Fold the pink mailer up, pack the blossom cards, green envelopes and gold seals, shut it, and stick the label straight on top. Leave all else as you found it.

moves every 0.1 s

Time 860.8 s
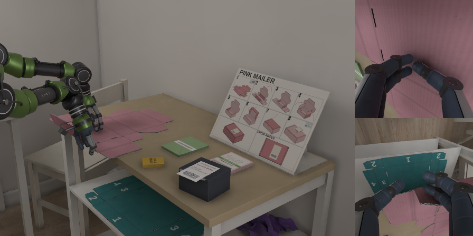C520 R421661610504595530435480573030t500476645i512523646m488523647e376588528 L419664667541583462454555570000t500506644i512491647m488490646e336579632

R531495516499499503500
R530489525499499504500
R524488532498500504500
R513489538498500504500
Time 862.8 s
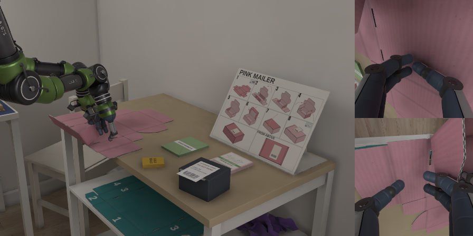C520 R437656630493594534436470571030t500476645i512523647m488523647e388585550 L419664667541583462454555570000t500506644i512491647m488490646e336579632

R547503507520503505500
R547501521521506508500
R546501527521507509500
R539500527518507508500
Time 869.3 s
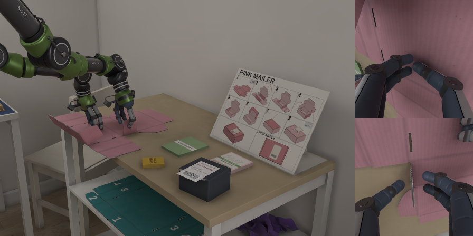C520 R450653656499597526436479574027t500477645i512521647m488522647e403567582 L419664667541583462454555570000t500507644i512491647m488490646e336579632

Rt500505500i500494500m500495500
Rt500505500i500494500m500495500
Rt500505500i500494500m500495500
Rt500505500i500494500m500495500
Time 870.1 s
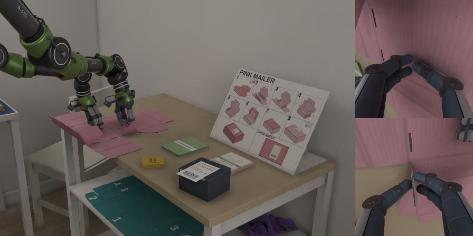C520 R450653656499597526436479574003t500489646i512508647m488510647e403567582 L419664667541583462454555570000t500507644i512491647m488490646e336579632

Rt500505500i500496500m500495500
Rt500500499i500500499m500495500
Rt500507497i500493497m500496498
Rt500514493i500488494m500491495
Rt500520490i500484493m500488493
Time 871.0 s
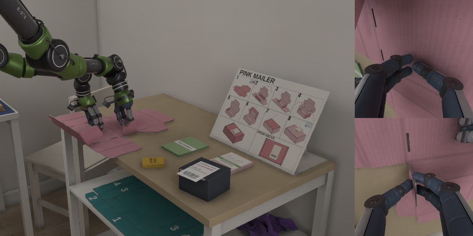C520 R449653657501595530435478573000t500492645i512506647m488506646e401570579 L419664667541583462454555570000t500507644i512491647m488490646e335579632

R484501488518499481500
R481502484521499477500
R479505483521499476500
R479507483518500478500
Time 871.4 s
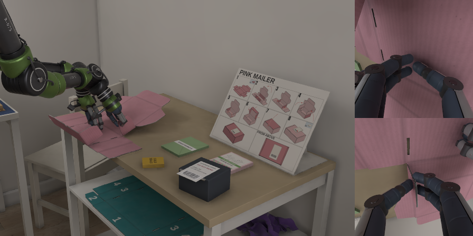C520 R444653653523582552429478567000t500492645i512506647m488507646e388583558 L419664667541583462454555570000t500507644i512491647m488490646e336579632

R479510486510501489500
R480512488501503502500
R481514493493510514500
R482515498490516522500
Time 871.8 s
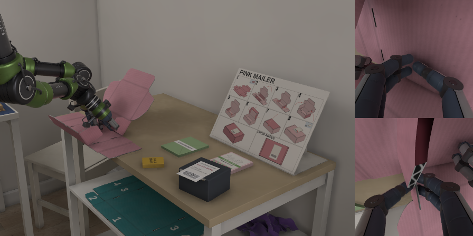C520 R438656649530578555431477569000t500492644i512506647m488507646e384585551 L419664667541583462454555570000t500507644i512491647m488490646e336579632

R486514502489519527500
R489513504490518529500t500515492m500485493
R493511504492515527500
R494510503494512523500t500514494i500482491
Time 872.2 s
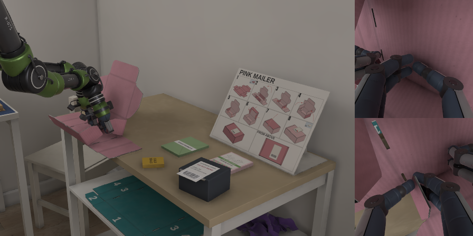C520 R434660650514590541457468584000t500494643i512507647m488509646e390580565 L419664667541583462454555570000t500507644i512491647m488490646e336579632

R495510500496508516500
R496511499
R497513498t500511495i500480489m500483492
R497514498
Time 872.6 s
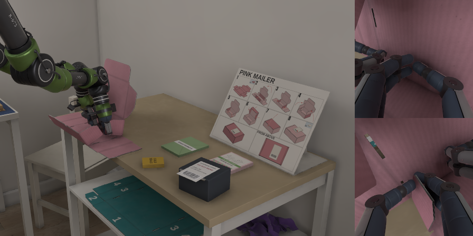C520 R433662650505592538467465588000t500495643i512508648m488509646e393577569 L419664667541583462454555570000t500507644i512491647m488490646e336579632

R498514499
R499513499
R499511499t500513494i500483491m500485494
hold
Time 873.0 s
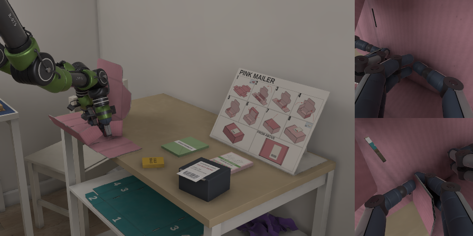C520 R433664650505592539467465588000t500496642i512508648m488509646e394577570 L419663667542583463454555570000t500507644i512491647m488490646e336579633

hold
L495502498
R499510500 L494491499
L487485506503499502500
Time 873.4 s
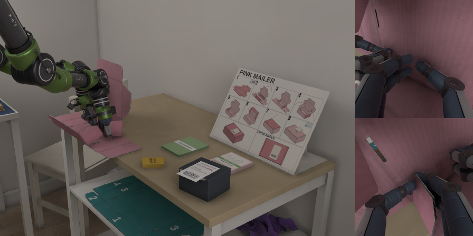C520 R433664650504592539467465588000t500497642i512509647m488510647e394577570 L419661667541583462454555570008t500515647i512491647m488490646e335580632

L479484514506498501500
L470482523509498500500t500517501
L465478531511497499500t500504500
L460477542516496496500t500482497
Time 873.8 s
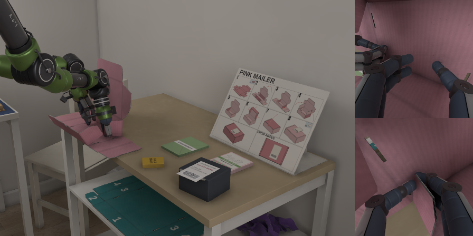C520 R433664650504592538467465588000t500497641i512509647m488509647e394577570 L409655674542586472452547574032t500540651i512491647m488490646e326584628

L457481551520496493500t500474496
L456485557523496492500t500476495
L460487560523496491500
L474489563520496491500t500493498
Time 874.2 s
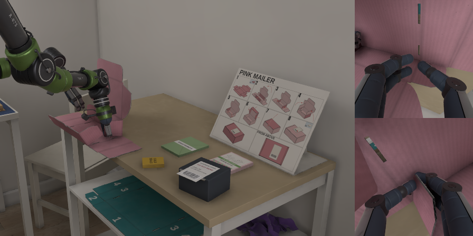C520 R433664650504592538467465588000t500497641i512509647m488509647e394577570 L394648694550586497451532581006t500513646i512491647m488490646e313587622

L491493564516497491500
L514499556511498493500
L531505544507499494500
L542508536505499495500
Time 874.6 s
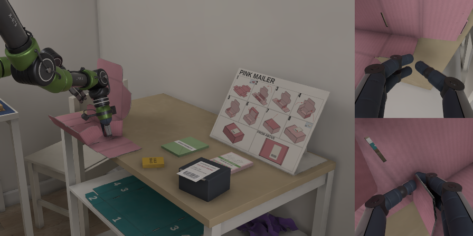C520 R433664650504592538467465588000t500497641i512509647m488509647e394577570 L396647715558581511452523584003t500511646i512491647m488490646e317585629

L543511530504499496500
L534519518
L522528503502499500500
L508533491
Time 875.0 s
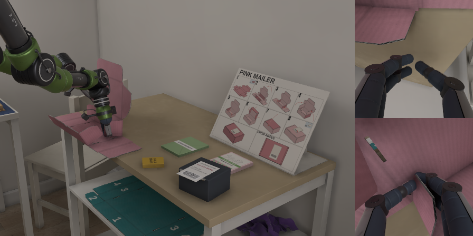C520 R433664650504592538467465588000t500497641i512509647m488509647e394577570 L408653722561578514452522585003t500511646i512491647m488490646e328580639

L497530485501499502500
L483518482499498505500
L472505479496498509500
L469497475493500509500
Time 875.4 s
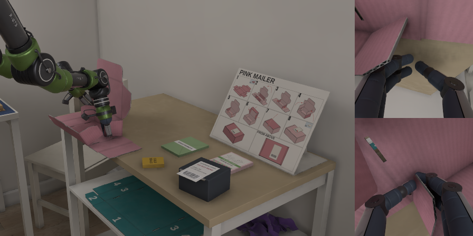C520 R433664650504592538467465588000t500497641i512509647m488509647e394577570 L404661716556582515449520584003t500511646i512491647m488490646e326582635

L472494471490502506500i500499500
L481495465489504504500
L490497461488504503500
L501499459488503504500
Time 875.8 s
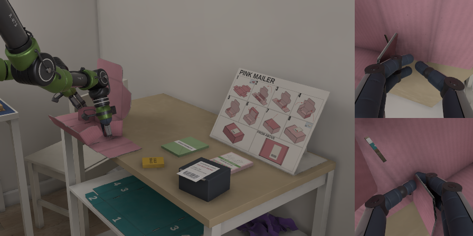C520 R433664650504592538467465588000t500497641i512509647m488509647e394577570 L396659704551586502450527582003t500511646i512491646m488490646e319585628

L510499460489502506500
L521499464489502509500
L528500469489502510500
L530501478489501509500
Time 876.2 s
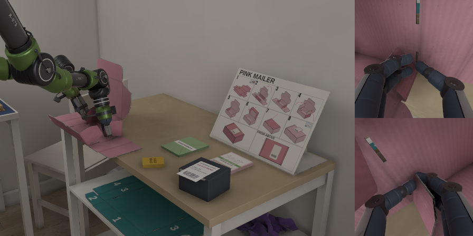C520 R433664650504592538467465588000t500497641i512509647m488509647e394577570 L402659690543590489449534579003t500511646i512490647m488491646e323584629

L527501487491500508500
L519500495
L507500499m500498501
L489499502502500498500
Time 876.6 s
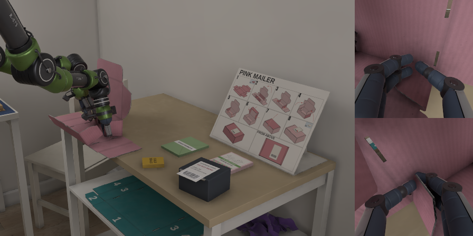C520 R433664650504592538467465588000t500497641i512509647m488509647e394577570 L409659687536591482447536576003t500511646i512490647m488491646e332581633

L475498508505500495500
L465498519509500491500
L462499531511500489500
L458499536508500494500
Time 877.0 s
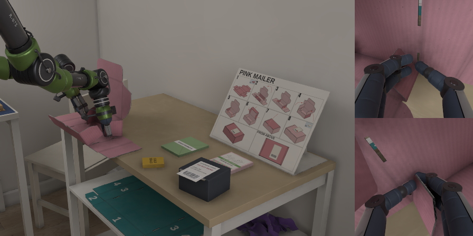C520 R433664650504592538467465588000t500497641i512509647m488509647e394577570 L399658693544589490450534580003t500511646i512490647m488490647e321585628

L455499534502499500500m500501500
L449498526497499505500
L443500516494500507500
L439502504494501505500
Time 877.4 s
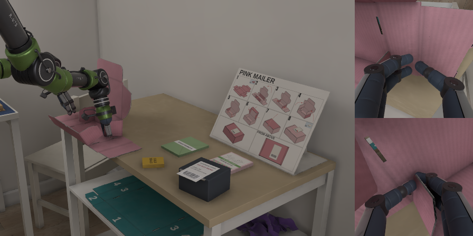C520 R433664650504592538467465588000t500497641i512509647m488509647e394577570 L381658703542590489449534579003t500511646i512490647m488491647e315586627

L437504494496501502500
L442505483
L450505473499500500500
L461505466
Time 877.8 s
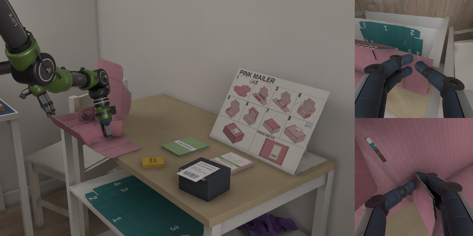C520 R433664650504592538467465588000t500497641i512509647m488509647e394577570 L359659698541590486449536578003t500511646i512490647m488491647e306588617

L472504462501500501500
L488503462502499502500
L503503464503499503500
L513502470503499503500
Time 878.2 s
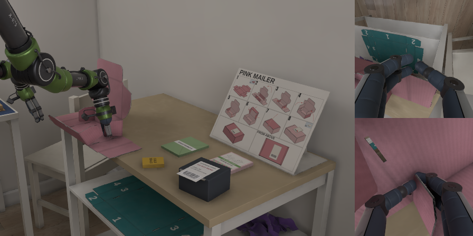C520 R433664650504592538467465588000t500497641i512509647m488509647e394577570 L353660684539591488447533578003t500511646i512490647m488491647e298588604

L516502478503499502500
L512501488
hold
L502500499
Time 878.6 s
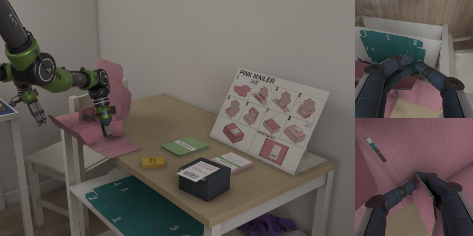C520 R433664650504592538467465588000t500497641i512509647m488509647e394577570 L357661678538592491446530579003t500511646i512490647m488491647e295587602

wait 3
L501501501
L502501501
hold
hold
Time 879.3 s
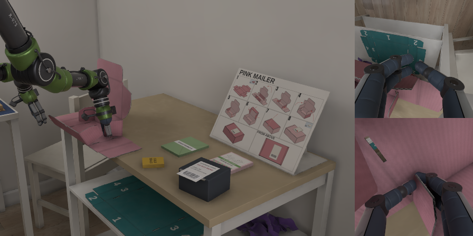C520 R433664650504592538467465588000t500497641i512509647m488509647e394577570 L358661678538592491446530579003t500511646i512490647m488491647e296587602

hold
L507506503500500501500
L514510506499500502500
L519506514497501502500
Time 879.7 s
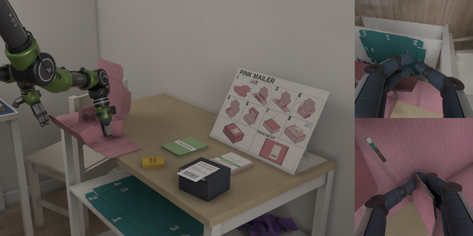C520 R433664650504592538467465588000t500497641i512509647m488509647e394577570 L360663679537593490446530579003t500511646i512490647m488491647e297588604

L521496521495501501500
L524488522494501501500
L528484518494500501500
L531483511495500501500
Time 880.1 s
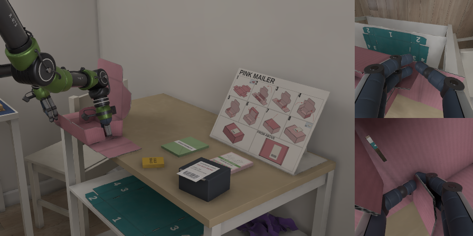C520 R433664650504592538467465588000t500497641i512509647m488509647e394577570 L369659686535592483446535577003t500511646i512490647m488491647e305588614

L534484505495501500500m500499500
L535486496495501500500
L535488489495501500500m500498500
L532493480495500502500m500497500
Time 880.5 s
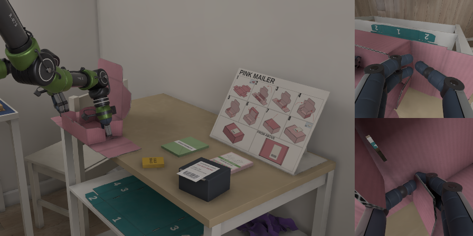C520 R433664650504592538467465588000t500497641i512509647m488509647e394577570 L381654685535591477447539575001t500511646i512493646m488492646e312587621

L528497474496500503500
L523502468496500504500m500499500
L516507465496500504500i500495502
L508508469497500503500i500496502
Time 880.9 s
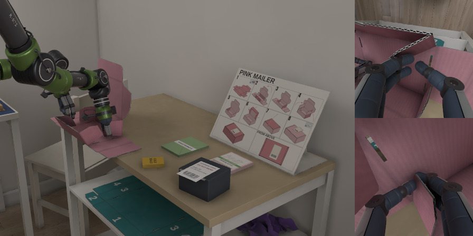C520 R433664650504592538468465588000t500497641i512509647m488509647e394577570 L389655674531591473445540573003t500511646i512492646m488490646e315586622

L502508475498500502500
L500506485i500497501
L499503495
L501497509
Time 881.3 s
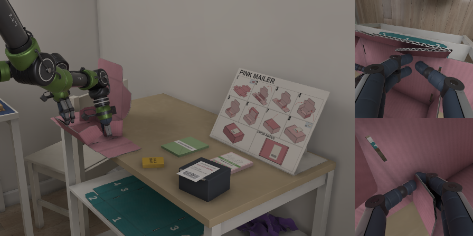C520 R433664650504592539467465588000t500497641i512509647m488509647e394577570 L389656669530591472444540573004t500511646i512489647m488490646e315587620

L500492522501500498500
L495490534502500497500
L486492541504500495500
L475497542509499494500i500501500
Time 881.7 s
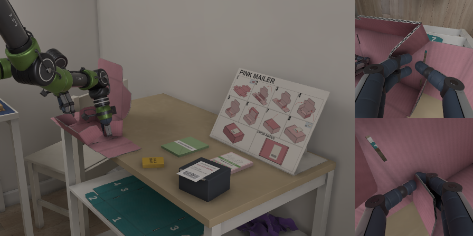C520 R433664650504592539467465588000t500497641i512509647m488509647e394577570 L386653681534591475446540574004t500511646i512489647m488490646e316586623

L467502539513499493500i500502499
L466505532516498493500
L471505525516498493500
L481504515511499496500
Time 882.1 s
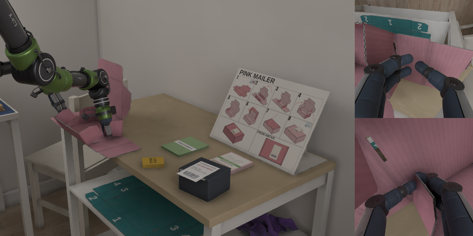C520 R433664650504592539467465588000t500497641i512509647m488509647e394577570 L375655692542591492448531579003t500511646i512490646m488490646e308588618

hold
hold
hold
hold
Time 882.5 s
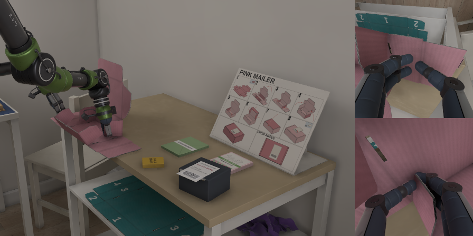C520 R433664650504592538468465588000t500497641i512509647m488509647e394577570 L374655693542591494448529580003t500511646i512490646m488490646e306588616

L495500502495489493500t500509500i500492500m500492500
L489500504489476485500t500517500i500483500m500484500
L482500507483463477500t500524500i500476500m500476500
L479500508479456472500t500526499i500473500m500473500
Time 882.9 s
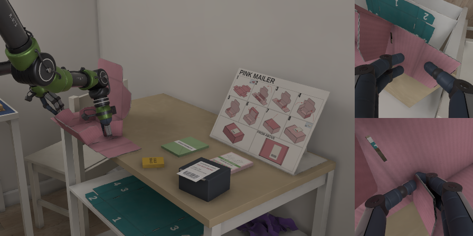C520 R433664650504592539467465588000t500497641i512509647m488509647e394577570 L370655695561580498434551556040t500530646i512472647m488472647e304588614

L477501507477452471500
L477502506475451471500t500511500
L477504504473452472500t500504500
L478505504472453473500
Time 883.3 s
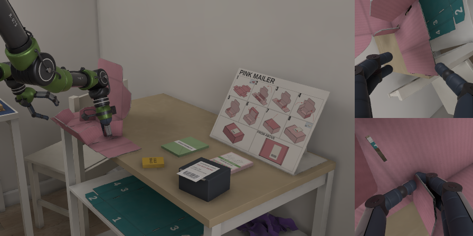C520 R433664650504592539467465588000t500497641i512509647m488509647e394577570 L362655697580556521444583494069t500544646i512458646m488457646e301588608

L479507502471454474500
L480509500469455475500
L481511497468457475500
L482513497466459475500
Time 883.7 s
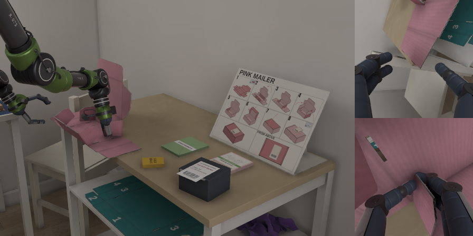C520 R433664650504592539467465588000t500497641i512509647m488509647e394577570 L355658698576543548491581442070t500544645i512457646m488457646e301588603

L484515496465460475500
L487517496464462475500
L490519497463464475500
R499510499 L493520499461466475500
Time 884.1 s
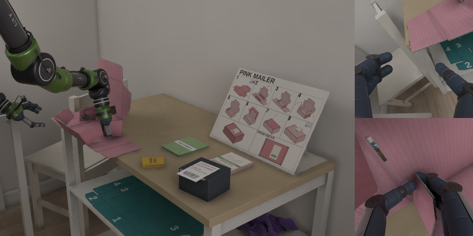C520 R433664650504592539467465588000t500497641i512509647m488509647e394577570 L350664697564546562545542422070t500544645i512457646m488457646e302588602

R499511499 L496521502460468475500
R499512499 L498521503459470475500
R499514499 L500522505458472475500
R499516499 L502521506458475475500
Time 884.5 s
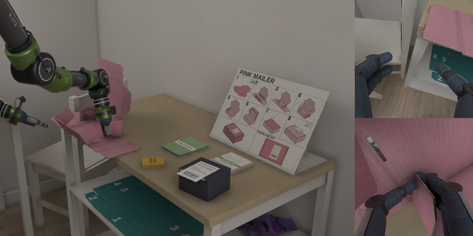C520 R433664650504592539467465588000t500497641i512510647m488509647e394577570 L348672698558558558577484439070t500544645i512457646m488457646e302588609

L504521507462480479500
R499517499 L505520508469486485500
L506518508479493492500
L505515506488497497500
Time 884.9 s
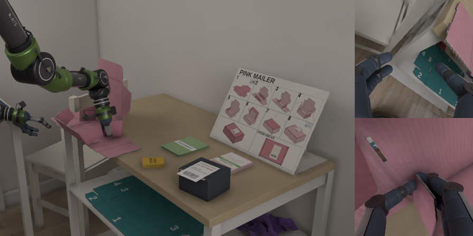C520 R433664651504592539468464588000t500497641i512510646m488509647e394577570 L350679700561565545579451463070t500544645i512457646m488457646e302587622

hold
L502505502
hold
hold
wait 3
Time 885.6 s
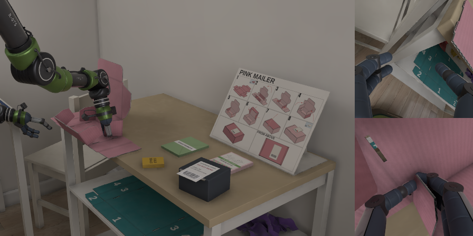C520 R433664651504592539468464588000t500497641i512510646m488509647e394577570 L350681700561566544580451465070t500544645i512457646m488457646e302587627

L502501501
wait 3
L509500506
L515497511499501500500
L518490514498502498500
